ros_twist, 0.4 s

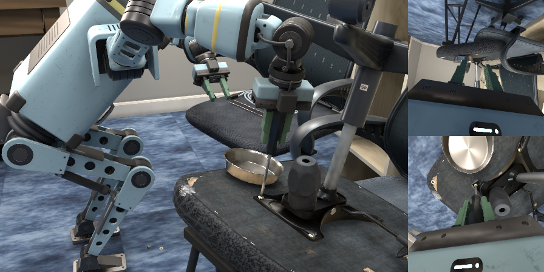R 365 -722 809, -8 5 -100, 98 -17 -9, 26. L 419 -227 707, 4 -87 -50, 100 5 0, 40. Camera -22 -1484 1227, 27 86 -44, 96 -29 1

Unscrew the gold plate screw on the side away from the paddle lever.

right_twist: {linear: {x: -0.007, y: -0.001, z: 0.001}, angular: {x: 0.18, y: -0.12, z: 2.17}}
right_gripper: {position: 0.000}
left_twist: {linear: {x: 0.000, y: 0.000, z: 0.000}, angular: {x: 0.00, y: 0.00, z: 0.00}}
left_gripper: {position: 0.040}
